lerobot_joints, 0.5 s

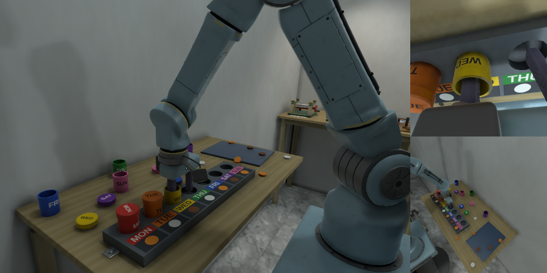R joints -41 29 -21 123 9 37 -3, 438 175 34, 0 0 -100, 0 -100 0, 53. Torso joints 481. Base. Camera 73 586 343, 54 -79 -28, -82 -57 3
{"j1.pos": -41.5, "j2.pos": 28.6, "j3.pos": -20.9, "j4.pos": 122.6, "j5.pos": 9.1, "j6.pos": 36.8, "j7.pos": -2.7, "grip.pos": 74, "t1.pos": 481.3, "forward.pos": 0.0, "left.pos": 0.0, "turn_left.pos": 0.0}

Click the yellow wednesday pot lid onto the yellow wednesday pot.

{"j1.pos": -42.0, "j2.pos": 26.6, "j3.pos": -23.8, "j4.pos": 114.8, "j5.pos": 1.7, "j6.pos": 56.2, "j7.pos": -7.3, "grip.pos": 74, "t1.pos": 481.4, "forward.pos": 0.0, "left.pos": 0.0, "turn_left.pos": 0.0}
